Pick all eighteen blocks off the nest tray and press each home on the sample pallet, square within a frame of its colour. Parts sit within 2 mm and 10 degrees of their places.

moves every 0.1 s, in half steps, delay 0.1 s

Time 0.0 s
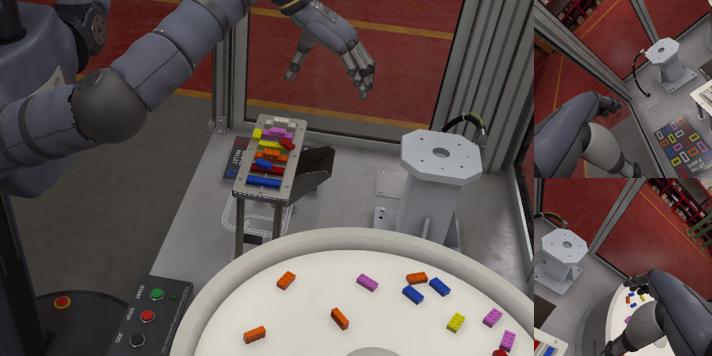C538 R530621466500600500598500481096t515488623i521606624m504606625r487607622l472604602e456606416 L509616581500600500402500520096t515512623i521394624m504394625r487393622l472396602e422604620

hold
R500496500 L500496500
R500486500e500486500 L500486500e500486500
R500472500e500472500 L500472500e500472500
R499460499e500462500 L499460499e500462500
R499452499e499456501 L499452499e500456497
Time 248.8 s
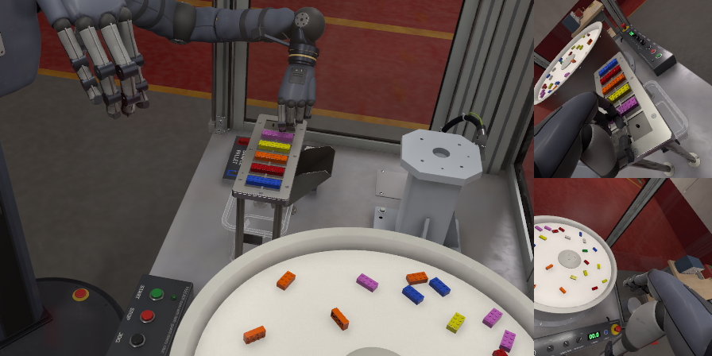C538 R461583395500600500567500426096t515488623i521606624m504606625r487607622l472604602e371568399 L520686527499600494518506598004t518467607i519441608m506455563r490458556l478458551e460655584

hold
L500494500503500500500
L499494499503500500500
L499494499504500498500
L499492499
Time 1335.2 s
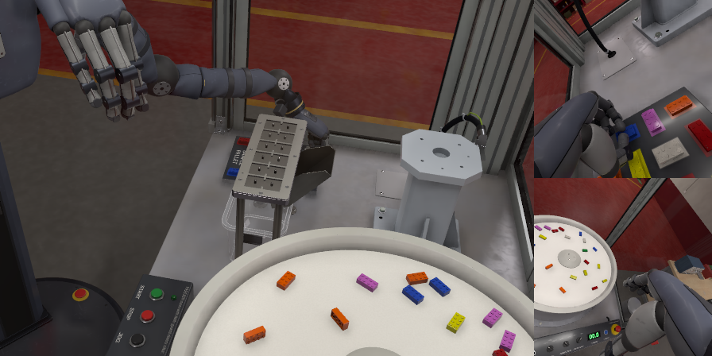C538 R461584395500600500567500426096t515488623i521606624m504606625r487607622l472604602e371569399 L543744577499599487401501514000t518463605i519447607m506457573r490460565l478461559e448678563

L499510499t499501503i499495503l500500501
L500512500500500503500i499496503m500500501
Li499496502
Lt500502503i499496502
L499514499
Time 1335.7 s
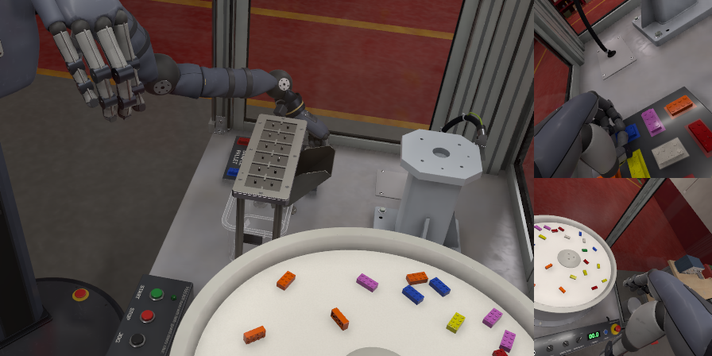C538 R460584394500600500567500426096t515488623i521606624m504606625r487607622l472604602e371569399 L543744577499599487401500514000t518461605i519445607m507456574r490460566l479461560e449677563

Li499497502
Lt499502502i499498501
Lt500500502i500500501r500500499
L497508500t500509510i498492510
L497498500t497531520i496470519
L496486499t496545518i495453516r500500501
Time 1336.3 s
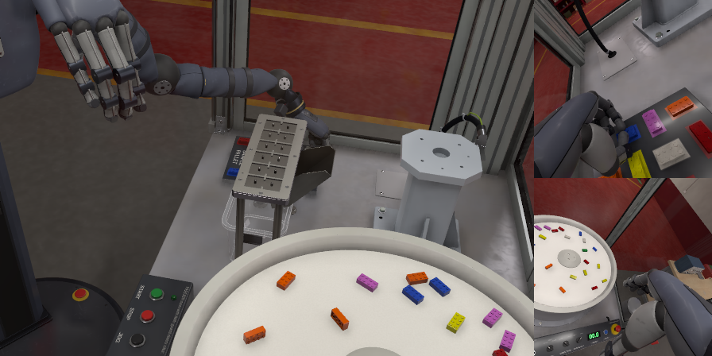C538 R460584394500600500567500426096t515488623i521606624m504606625r487607622l472604602e371569399 L544743577499599487401501514000t518462609i518440614m507456574r490460566l479461560e449678563

L489478498t497551510i499464505
L477466498501500501500t498541497i501481497
L463444502504500501500t499536492e453520501
L450426501507500498500t500509497e443522500
L438428500508498500500t500498501
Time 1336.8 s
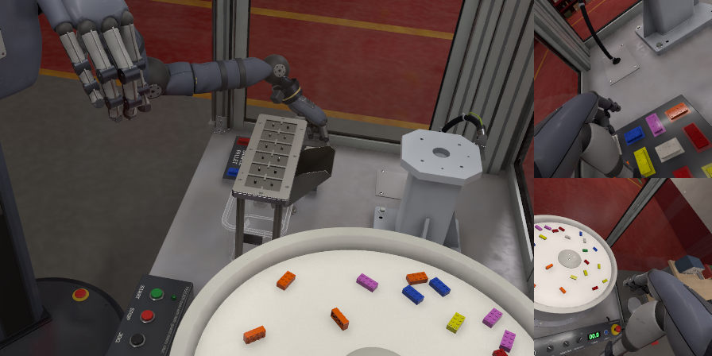C538 R461584395500600500567500426096t515488623i521606624m504606625r487607622l472604602e371569399 L539731577499599489401500514076t515518621i515396624m506456574r490460566l479461560e442680564

L431432499507498501500t500494502
L429436498506500500500t500496502
L428438500506500500500
L428436502504500501500
L428434502503502500500
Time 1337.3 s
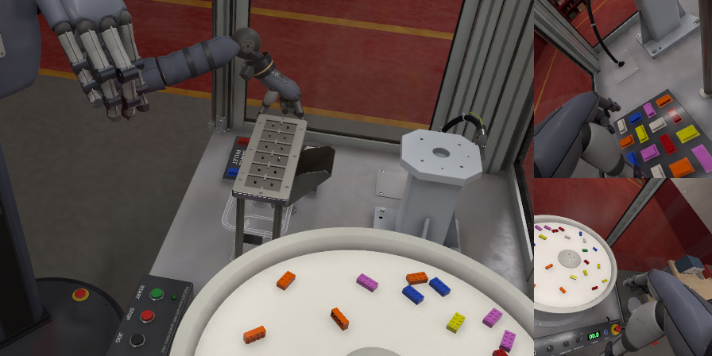C538 R461584395500600500567500426096t515488623i521606624m504606625r487607622l472604602e371569399 L521714577500600496401500513071t515513623i515396624m506456574r490460566l479461560e424685565

L429438501503502500500
L439460502504502501500
L453482504
L473496503501500501500
L490500502
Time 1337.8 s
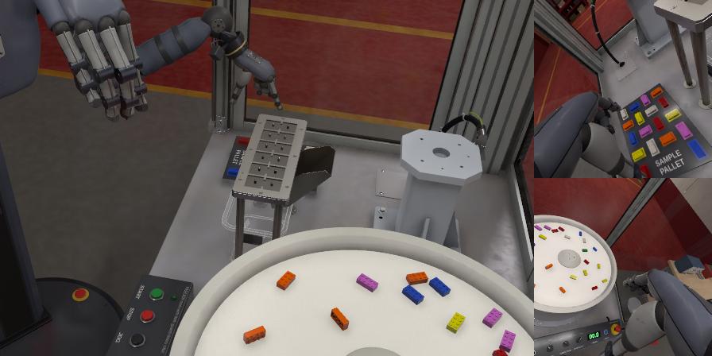C538 R460584395500600500567500426096t515488623i521606624m504606625r487607622l472604602e371569399 L505703578500600500401500514071t515512623i515396624m506456574r490460566l479461560e411684567

hold
hold
hold
hold
hold
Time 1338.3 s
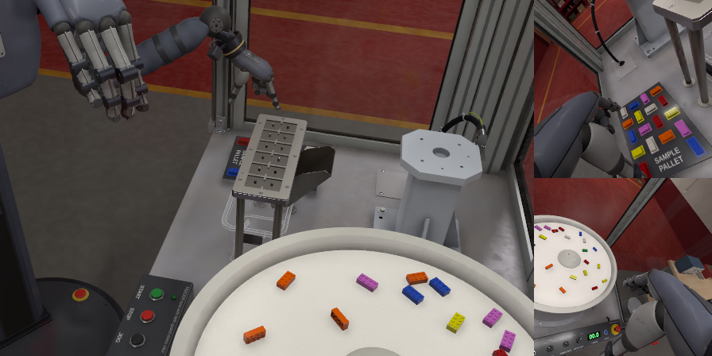C538 R461584395500600500567500426096t515488623i521606624m504606625r487607622l472604602e371569399 L505703578500600500401500514071t515512623i515396624m506456574r490460566l479461560e410684567

hold
hold
hold
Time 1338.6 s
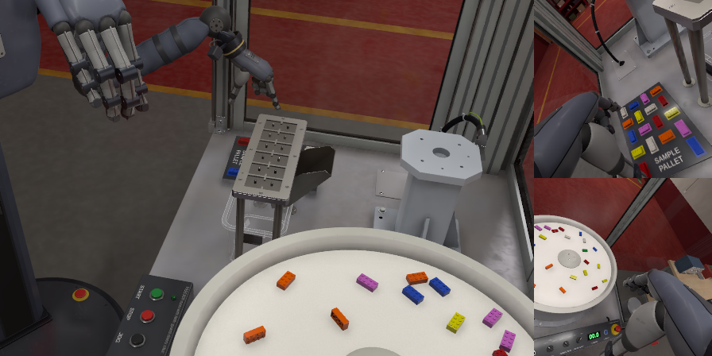C538 R461584395500600500567500426096t515488623i521606624m504606625r487607622l472604602e371569399 L505703578500600500401500514071t515512623i515396624m506456574r490460566l479461560e410684567

hold
hold
hold
hold
hold
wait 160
done
